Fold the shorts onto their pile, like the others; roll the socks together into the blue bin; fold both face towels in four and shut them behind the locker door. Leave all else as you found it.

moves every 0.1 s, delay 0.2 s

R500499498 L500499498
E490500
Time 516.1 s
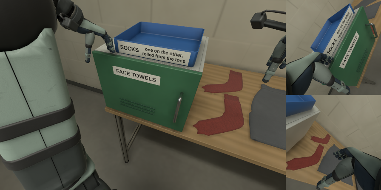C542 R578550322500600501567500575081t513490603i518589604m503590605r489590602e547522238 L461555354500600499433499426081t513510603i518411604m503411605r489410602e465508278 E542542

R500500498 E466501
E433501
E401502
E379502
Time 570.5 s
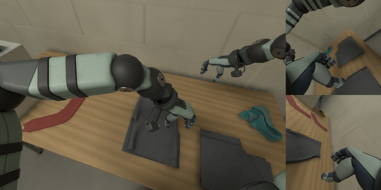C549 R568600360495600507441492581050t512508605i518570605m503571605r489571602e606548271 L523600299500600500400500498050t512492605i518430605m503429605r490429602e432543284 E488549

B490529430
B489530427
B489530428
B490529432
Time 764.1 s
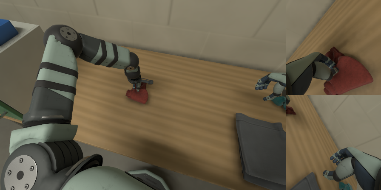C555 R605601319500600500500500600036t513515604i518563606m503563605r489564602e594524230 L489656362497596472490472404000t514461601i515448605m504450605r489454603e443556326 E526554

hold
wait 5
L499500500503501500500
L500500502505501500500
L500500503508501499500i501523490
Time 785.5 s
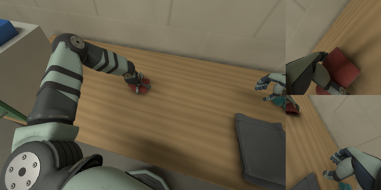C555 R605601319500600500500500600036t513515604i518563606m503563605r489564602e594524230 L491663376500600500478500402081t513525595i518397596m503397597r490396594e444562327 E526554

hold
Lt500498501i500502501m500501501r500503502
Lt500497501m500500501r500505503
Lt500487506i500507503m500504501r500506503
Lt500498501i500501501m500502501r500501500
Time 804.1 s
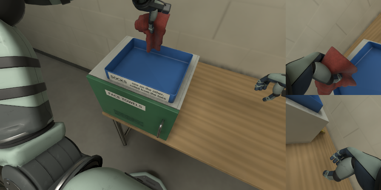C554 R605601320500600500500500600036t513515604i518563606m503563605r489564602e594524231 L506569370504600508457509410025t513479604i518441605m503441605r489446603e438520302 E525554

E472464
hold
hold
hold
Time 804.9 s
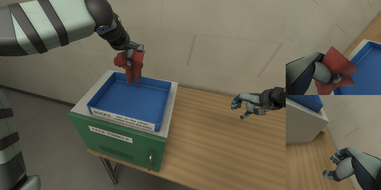C543 R590606333500600500485500599036t513515604i518563606m503563605r489564602e592529243 L485573368503600508470509405025t513479604i518441605m503441605r489446603e428524291 E517543

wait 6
L499500499
L501505500
L503511501
L505517503
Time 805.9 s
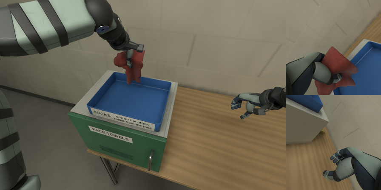C543 R590606333500600500485500599036t513515604i518563606m503563605r489564602e592529243 L485573368503600508470509405025t513479604i518441605m503441605r489446603e428524291 E517543

L506521504
L505523503
L504523501
L503520499501500499500
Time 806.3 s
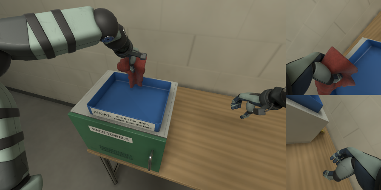C543 R590606333500600500485500599036t513515604i518563606m503563605r489564602e592529243 L488581370502600508470508405025t513479604i518441605m503441605r489446603e429527294 E517543

L501516497502500499500
L499513495503500499500
L498512493503500499500
L498510492503500499500
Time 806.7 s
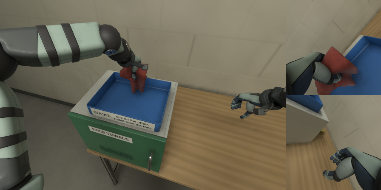C543 R590606333500600500485500599036t513515604i518563606m503563605r489564602e592529243 L489590370503599510470511405025t513479604i518441605m503441605r489446603e429529297 E517543

L498508492
L497506491
L497505489
L496505487
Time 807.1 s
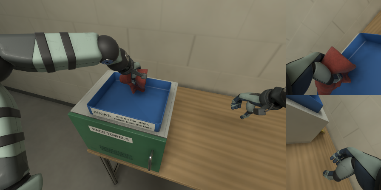C543 R590606333500600500485500599036t513515604i518563606m503563605r489564602e592529243 L488594367504599513471514405025t513479604i518441605m503441605r489446603e426531297 E517543

L495505485
L495504485
L495504486
L496506487499500500500
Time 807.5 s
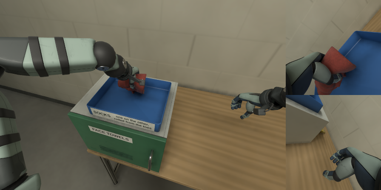C543 R590606333500600500485500599036t513515604i518563606m503563605r489564602e592529243 L487597362504599513471514405025t513479604i518441605m503441605r489446603e423531296 E517543

L496507488498500501500
L496507488498500501500e496504502
L496507488498500501500
L496508488497500501500
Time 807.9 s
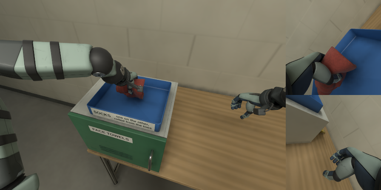C543 R590606333500600500485500599036t513515604i518563606m503563605r489564602e592529243 L485600357503599512470512405025t513479604i518441605m503441605r489446603e420531295 E517543

L496507489
L497507490498500500500
L498507491497500501500
L498508492496500501500
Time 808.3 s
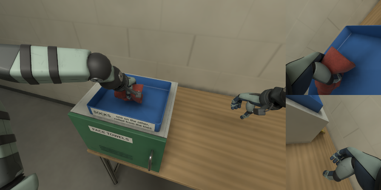C543 R590606333500600500485500599036t513515604i518563606m503563605r489564602e592529243 L483603352503600509470509405025t513479604i518441605m503441605r489446603e418532295 E517543

L498507494496500501500
L498506495497500501500
L499505496497500501500
L499504496
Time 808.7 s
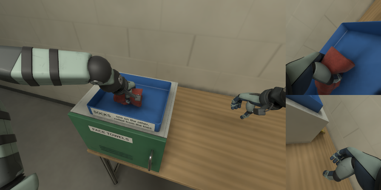C543 R590606333500600500485500599036t513515604i518563606m503563605r489564602e592529243 L483607349501600503470503405025t513479604i518441605m503441605r489446603e418532295 E517543

L499503497499500500500
L499501498499500500500
hold
hold
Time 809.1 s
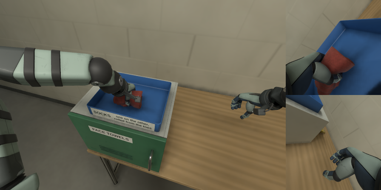C543 R590606333500600500485500599036t513515604i518563606m503563605r489564602e592529243 L482608348500600500470500405025t513479604i518441605m503441605r489446603e419533296 E517543

hold
L500501499
L500502499
Lt500501500i500498500m500499500r500497500
L499500499t500502500i500499500r500495500
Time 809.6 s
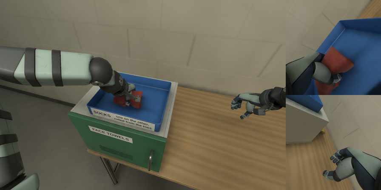C543 R590606333500600500485500599036t513515604i518563606m503563605r489564602e592529243 L482609348500600500470500405025t513479604i518441605m503441605r489446603e419533296 E517543

L500500500499500501500t500506500i500495500m500495500r500491500
L500499501t500503500i500499500m500498500r500494500
L501499502499500500500t500506500i500496500m500496500r500493500
L501499502t500502500i500499500m500499500r500498500
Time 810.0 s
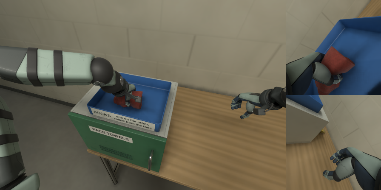C543 R590606333500600500485500599036t513515604i518563606m503563605r489564602e593529243 L483609349499600499470499405032t513483604i518438605m503438605r489440603e419533296 E517543

L501499503499500500500t500504500i500496500m500496500r500495500
L500498503t500501500i500499500m500499500r500499500
L501499503499500501500t500504500i500496500m500496500r500495500
L501499504t500501500i500499500m500499500r500499499
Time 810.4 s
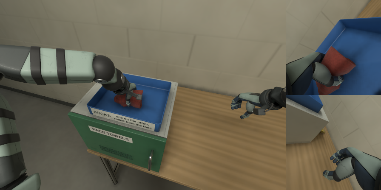C543 R590606333500600500485500599036t513515604i518563606m503563605r489564602e592529243 L483609350500600497470497405039t513487604i518435605m503435605r489435603e420533297 E517543

L501499504499500500500t500504500i500495500m500495500r500496499
L501499503499500500500t500501500i500499500m501499500r500499500
L500499503499500500500t500504500i500496500m501496500r500496500
L500499502t500501500i500499500m500499500r500499500
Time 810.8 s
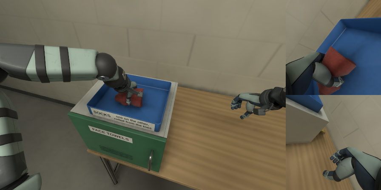C543 R590606333500600500485500599036t513515604i518563606m503563605r489564602e592529243 L484609352499600496470496405045t512489604i518432605m503432605r489432602e422533298 E517543

L500499502499500500500t500504500i500496500m500496500r500496500
L501499503t500501500i500499500m500499500r500499500
L501499503499500501500t500504500i500496500m500496500r500496500
L501500503t500501500i500499500m500499500r500499500
